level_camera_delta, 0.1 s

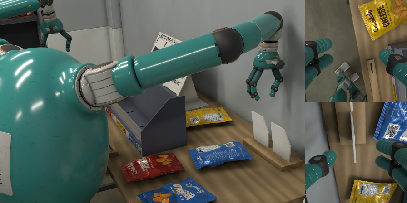R 334 503 1295, -7 100 -3, -93 -8 -37, 50, tips 0 -34 145, 12 33 146, -12 33 147. L -432 417 1740, 4 96 28, 99 -8 14, 60, tips 0 39 145, 12 -38 147, -12 -38 147. Base. Camera 672, -2 36 93, 100 7 0

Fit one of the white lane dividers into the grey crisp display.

R500504501500500500498t500502500i500497500m500498500 L500500500500500500501t500500500i500500500m500500500 B500500500
